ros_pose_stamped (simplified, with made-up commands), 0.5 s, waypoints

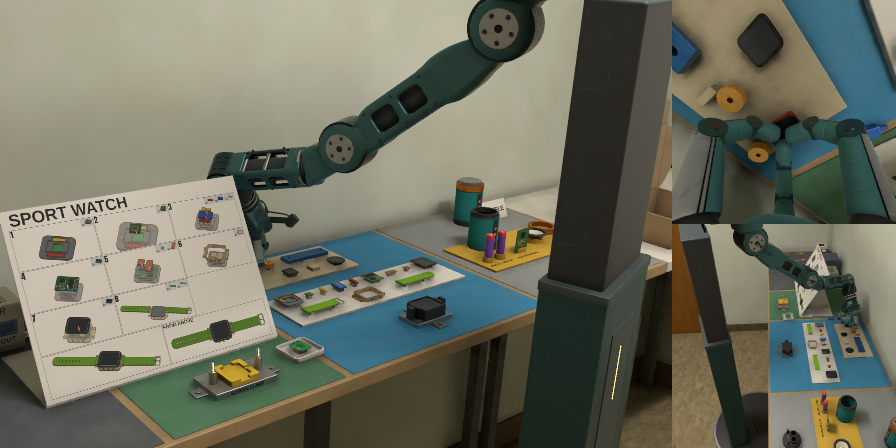R 582 21 14, 1 0 -100, -7 100 -1, 8, tips 0 -14 134, 9 5 133, -10 6 133. Base. Camera -474 1323 694, 51 -80 -32, -83 -56 5
pose: {position: {x: 0.5820, y: 0.0210, z: 0.0142}, orientation: {x: -0.036, y: 0.999, z: -0.002, w: 0.004}}
gripper: {position: 0.0078}
thumb: {thumb_x: 0.0000, thumb_y: -0.0139, thumb_z: 0.1336}
index: {index_x: 0.0094, index_y: 0.0054, index_z: 0.1331}
middle: {middle_x: -0.0103, middle_y: 0.0059, middle_z: 0.1332}
base: {forward: 0.0000, left: 0.0000, turn_left: 0.000}

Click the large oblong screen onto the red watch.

pose: {position: {x: 0.5808, y: 0.0219, z: -0.0012}, orientation: {x: -0.038, y: 0.999, z: -0.002, w: 0.001}}
gripper: {position: 0.0051}
thumb: {thumb_x: 0.0000, thumb_y: -0.0137, thumb_z: 0.1348}
index: {index_x: 0.0083, index_y: 0.0044, index_z: 0.1338}
middle: {middle_x: -0.0081, middle_y: 0.0048, middle_z: 0.1336}
